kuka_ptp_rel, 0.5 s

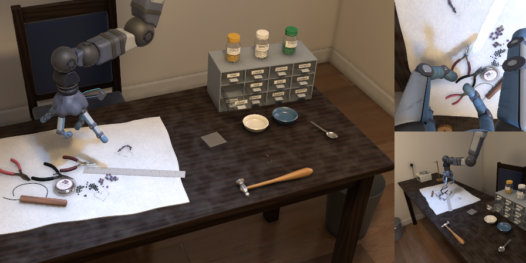R joints -23 15 84 0 -99 -20, 357 153 118, 0 0 -100, 73 68 0, 20, tips 0 -18 133, 111 0 132, 0 18 133, -111 0 132. Torso joints 583. Base. Camera 555 1630 1202, -30 -74 -60, -93 36 2

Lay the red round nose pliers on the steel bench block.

PTP_REL {A1 -0.05, A2 1.07, A3 -13.29, A4 -0.76, A5 12.23, A6 0.81}
SET_base({forward 0.3, left 0.0, turn_left 0.00})
